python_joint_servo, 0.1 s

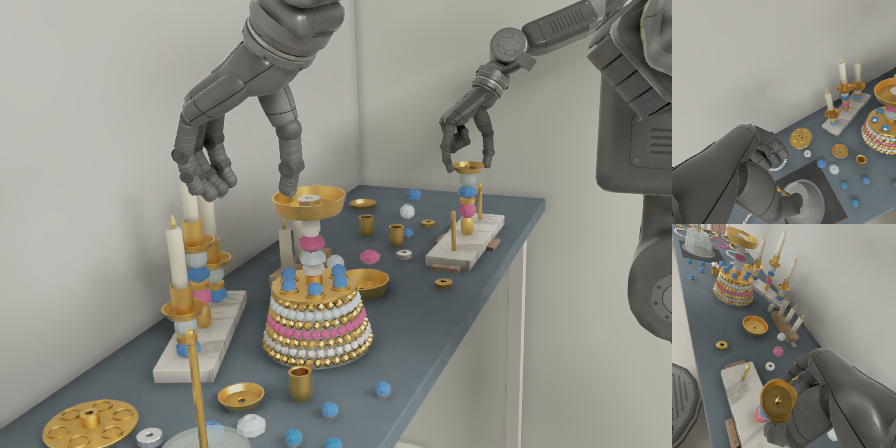R joints 1 96 -21 115 116 -39 -29, 341 -342 157, -13 15 -98, 77 64 0, 38, tips 15 11 124, 15 82 125, 7 45 63, -10 43 56, -22 42 51. L joints 48 117 -42 120 113 -49 13, 327 433 337, 0 -20 -98, -100 0 -1, 47, tips 15 -16 124, 21 -78 126, 4 -78 125, -12 -78 122, -27 -80 109. Torso joints 364. Base. Camera -25 1019 518, 40 -86 -32, -91 -41 -5
right.servo_j([0.024, 1.668, -0.362, 2.012, 2.018, -0.680, -0.499])
right.gripper.move(0.038)
right.move_thumb(0.015, 0.011, 0.124)
right.move_index(0.015, 0.082, 0.125)
right.move_middle(0.007, 0.045, 0.063)
right.move_ring(-0.010, 0.043, 0.056)
right.move_little(-0.022, 0.042, 0.051)
left.servo_j([0.830, 2.038, -0.739, 2.087, 1.974, -0.864, 0.219])
left.gripper.move(0.047)
left.move_thumb(0.015, -0.016, 0.124)
left.move_index(0.021, -0.078, 0.126)
left.move_middle(0.004, -0.078, 0.125)
left.move_ring(-0.012, -0.078, 0.122)
left.move_little(-0.027, -0.080, 0.109)
torso.move(0.364)
base.move(0.000, 0.000, 0.000)

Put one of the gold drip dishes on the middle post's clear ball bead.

right.servo_j([0.066, 1.724, -0.374, 2.015, 2.086, -0.686, -0.504])
right.gripper.move(0.044)
right.move_thumb(0.015, 0.007, 0.124)
right.move_index(0.015, 0.086, 0.125)
right.move_middle(0.007, 0.044, 0.066)
right.move_ring(-0.010, 0.042, 0.057)
right.move_little(-0.022, 0.041, 0.052)
left.gripper.move(0.048)
left.move_thumb(0.015, -0.015, 0.124)
